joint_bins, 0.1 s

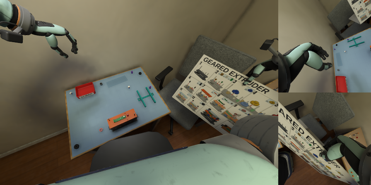R joints 117 134 -115 117 123 -105 92, 253 -518 342, -29 41 -87, 50 -71 -50, 0, tips 12 33 103, 17 42 104, 5 43 104. L joints 90 76 -65 113 120 -70 30, 464 159 437, 1 0 -100, -66 75 -1, 20, tips 13 -23 105, 20 -56 105, 5 -56 105. Torso joints 305. Base. Head -13 54. Camera 95 -17 679, 51 -13 -85, -22 -98 1

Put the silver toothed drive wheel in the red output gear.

128 129 128 128 128 128 127 0 128 128 128 128 128 128 128 128 128 128 128 128 129 128 128 129 66 128 128 128 128 128 128 128 128 128 128 128 130 119 128 128
